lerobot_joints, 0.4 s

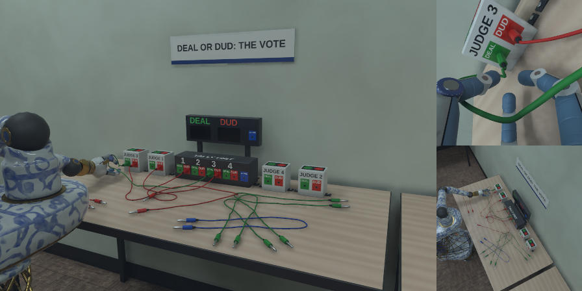R joints -80 96 -60 96 45 -23 -132, 663 260 42, 97 -1 -26, -26 0 -97, 26, tips 0 -21 146, 18 10 146, -18 10 146. Torso joints 505. Base. Camera -569 -875 489, 88 43 -21, 44 -90 -2
{"j1.pos": -80.5, "j2.pos": 96.0, "j3.pos": -59.5, "j4.pos": 96.0, "j5.pos": 45.0, "j6.pos": -22.8, "j7.pos": -132.3, "grip.pos": 18, "thumb_x.pos": 0.0, "thumb_y.pos": -21.1, "thumb_z.pos": 146.5, "index_x.pos": 18.2, "index_y.pos": 10.3, "index_z.pos": 146.5, "middle_x.pos": -18.1, "middle_y.pos": 10.2, "middle_z.pos": 146.3, "t1.pos": 505.4, "forward.pos": 0.0, "left.pos": 0.0, "turn_left.pos": 0.0}

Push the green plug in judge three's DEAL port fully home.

{"j1.pos": -77.2, "j2.pos": 97.2, "j3.pos": -61.0, "j4.pos": 91.5, "j5.pos": 44.7, "j6.pos": -21.6, "j7.pos": -132.7, "grip.pos": 6, "thumb_x.pos": 0.0, "thumb_y.pos": -16.8, "thumb_z.pos": 144.5, "index_x.pos": 12.2, "index_y.pos": 7.3, "index_z.pos": 143.9, "middle_x.pos": -12.7, "middle_y.pos": 7.7, "middle_z.pos": 143.7, "t1.pos": 505.3, "forward.pos": 0.1, "left.pos": 0.0, "turn_left.pos": 0.0}
